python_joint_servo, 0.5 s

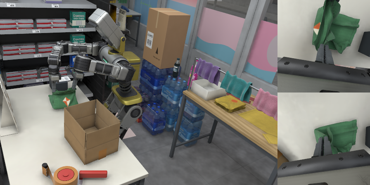R joints 90 18 -88 90 -91 90 -109, 455 -19 128, 3 3 -100, 1 -100 -3, 4. L joints 108 6 -102 118 -92 81 -68, 322 -24 130, 26 4 -97, 2 -100 -4, 3. Torso joints 351. Base. Camera 700 1537 956, -44 -77 -46, -89 44 12
right.servo_j([1.572, 0.309, -1.534, 1.565, -1.590, 1.564, -1.900])
right.gripper.move(0.004)
left.servo_j([1.878, 0.111, -1.782, 2.058, -1.611, 1.408, -1.185])
left.gripper.move(0.003)
torso.move(0.351)
base.move(0.000, 0.000, 0.000)

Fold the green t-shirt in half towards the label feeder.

right.servo_j([1.567, 0.327, -1.537, 1.577, -1.595, 1.560, -1.905])
right.gripper.move(0.006)
left.servo_j([1.869, 0.090, -1.786, 2.039, -1.617, 1.405, -1.182])
left.gripper.move(0.005)
